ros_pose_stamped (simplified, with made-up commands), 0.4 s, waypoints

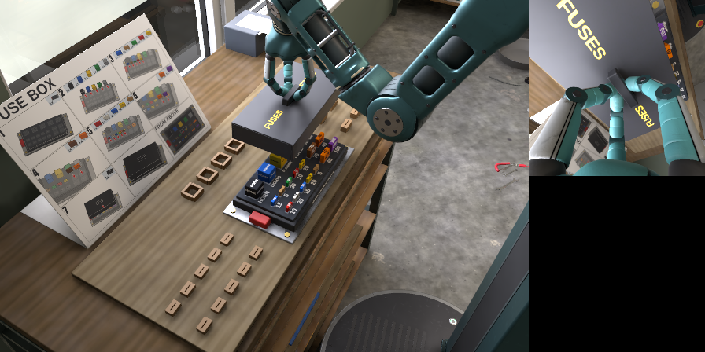R 439 -163 166, -4 3 -100, -33 94 4, 7, tips 0 -7 151, 18 11 153, -6 4 148. Base. Camera 192 638 756, 25 -66 -71, -94 -35 -1
pose: {position: {x: 0.4389, y: -0.1630, z: 0.1662}, orientation: {x: 0.166, y: -0.986, z: -0.016, w: 0.017}}
gripper: {position: 0.0066}
thumb: {thumb_x: 0.0000, thumb_y: -0.0066, thumb_z: 0.1512}
index: {index_x: 0.0183, index_y: 0.0105, index_z: 0.1530}
middle: {middle_x: -0.0062, middle_y: 0.0036, middle_z: 0.1479}
base: {forward: 0.0000, left: 0.0000, turn_left: 0.000}

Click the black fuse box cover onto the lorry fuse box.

pose: {position: {x: 0.4045, y: -0.0755, z: 0.1522}, orientation: {x: 0.163, y: -0.986, z: -0.029, w: 0.031}}
gripper: {position: 0.0132}
thumb: {thumb_x: 0.0000, thumb_y: 0.0150, thumb_z: 0.1367}
index: {index_x: -0.0137, index_y: -0.0084, index_z: 0.1301}
middle: {middle_x: 0.0125, middle_y: -0.0072, middle_z: 0.1322}
base: {forward: 0.0003, left: 0.0000, turn_left: 0.000}
